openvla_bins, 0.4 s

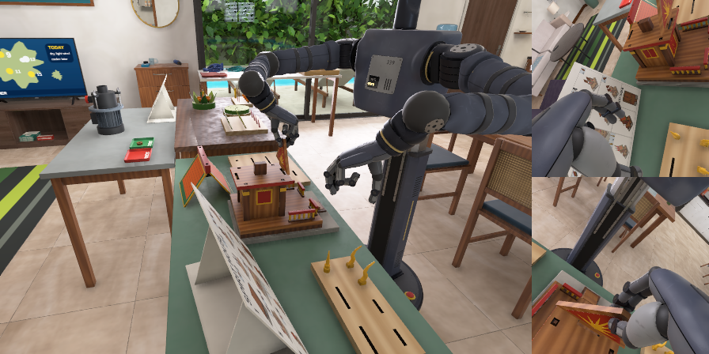R 58 -109 1007, 1 89 45, 97 -12 22, 3, tips 15 38 124, 24 55 125, 5 55 125, -10 42 56, -22 42 51. L 191 34 681, -1 90 44, 85 24 -47, 68, tips 15 -5 125, 24 -88 125, 6 -88 125, -10 -40 66, -22 -39 59. Base. Camera 632, 1 -90 -44

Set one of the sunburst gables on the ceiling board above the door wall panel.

128 135 132 125 122 123 0 128 128 128 128 128 128 128 128 128 128 128 128 128 128 128 128 128 128 128 128 128 181 128 128 128 128 128 128 128 128 128 128 128 128 128 128 128 128 128 128
